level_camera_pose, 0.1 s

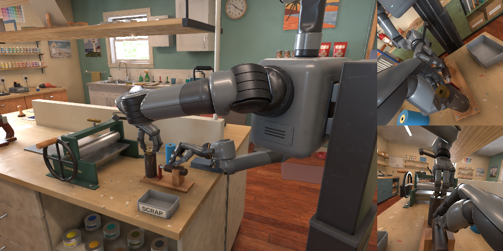R -68 426 873, -72 68 -13, -59 -50 64, 0, tips 16 41 124, 24 50 125, 6 51 125, -13 41 62. L -169 389 921, 0 100 0, -95 0 30, 23, tips 16 -27 123, 25 -68 125, 6 -66 124, -13 -41 62. Base. Camera 529, 0 29 96, 100 1 0
R483606468428568487441450564000t500500500i500500500m500500500r500500500 L458597480500600500405500530023t500500500i500500500m500500500r500500500 B500500500

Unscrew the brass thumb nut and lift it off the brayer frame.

R483609469429569486441451564000t502506498i500495499m500495499 L457598480500600500401500486009t502488497i499508498m500503499r500500498
